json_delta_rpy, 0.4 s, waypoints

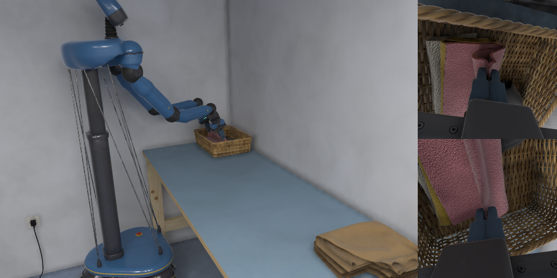R 687 -31 108, 36 -2 -93, 93 -3 36, 4. L 695 212 108, 36 -1 -93, 93 -4 36, 5. Base. Camera -343 -2194 788, 38 88 -28, 91 -41 -5

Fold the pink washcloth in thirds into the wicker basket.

{"right": {"position": {"x": -4.4, "y": 0.3, "z": -1.9}, "rotation": {"roll": -0.1, "pitch": 0.7, "yaw": -0.5}, "grip": 0.00}, "left": {"position": {"x": -3.2, "y": -0.4, "z": -2.6}, "rotation": {"roll": -0.1, "pitch": 0.5, "yaw": 0.0}, "grip": 0.00}, "base": {"forward": 0.0, "left": 0.1, "turn_left": 0.0}}
